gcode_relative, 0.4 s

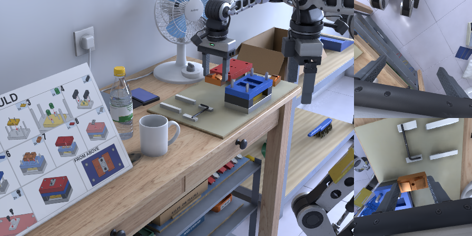R 467 -248 123, -1 0 -100, 76 -65 0, 60. L 339 220 283, 0 0 -100, 0 100 0, 110. Base. Camera 668 1279 754, -5 -89 -46, -100 5 0

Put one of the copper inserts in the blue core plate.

T1 G91 G1 X-76.8 Y-4.7 Z16.4 A-1.7 B3.3 C-0.5 S49.8
